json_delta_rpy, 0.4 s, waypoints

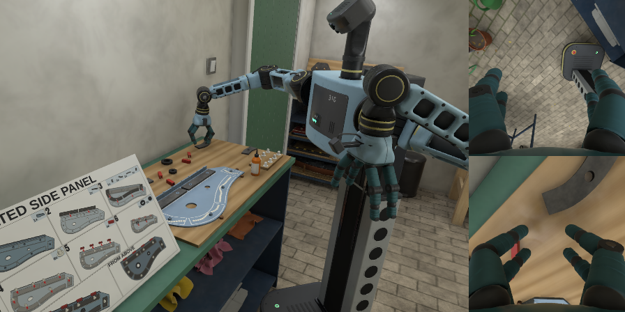R 399 -586 890, 6 -5 -100, -99 -11 -5, 47, tips 19 -31 131, 19 31 131, -19 32 131, -19 -31 131. L 272 409 1124, 0 0 -100, 0 -100 0, 112, tips 19 66 131, 19 -66 131, -19 -66 131, -19 66 131. Base. Camera 699 900 1444, -28 -88 -38, -96 28 5

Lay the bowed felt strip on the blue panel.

{"right": {"position": {"x": -53.9, "y": -102.9, "z": -13.0}, "rotation": {"roll": 2.9, "pitch": 3.0, "yaw": -30.4}, "index": {"index_x": 0.0, "index_y": 0.3, "index_z": 0.0}, "middle": {"middle_x": 0.0, "middle_y": 0.3, "middle_z": 0.0}, "ring": {"ring_x": 0.0, "ring_y": -0.1, "ring_z": -0.1}}, "left": {"position": {"x": 0.3, "y": -0.5, "z": 0.1}}}
